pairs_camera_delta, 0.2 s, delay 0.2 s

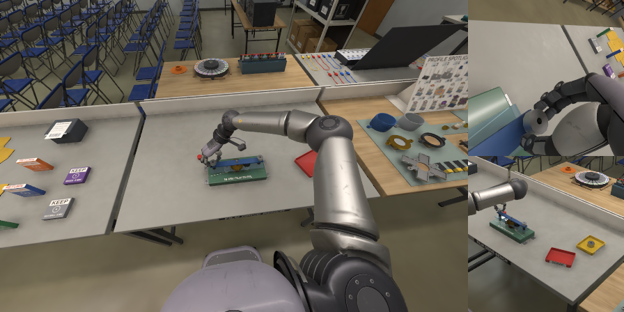R -86 24 648, 1 57 82, -90 37 -24, 26, tips 12 20 104, 20 59 105, 5 59 105, -8 34 55. Base. Head -8 55. Camera 1449, 0 -57 -82

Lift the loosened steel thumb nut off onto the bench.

position x=-1 y=+1 z=-2 rotation rx=-0.1 ry=+6.5 rz=+10.7 grip=-7 thumb thumb_x=+0 thumb_y=+0 thumb_z=+0 index index_x=+0 index_y=-6 index_z=+0 middle middle_x=+0 middle_y=-6 middle_z=+0 ring ring_x=+0 ring_y=+0 ring_z=+0 | base forward=+0 left=+0 turn_left=+0.0 | head pan=+0.1 tilt=-0.1
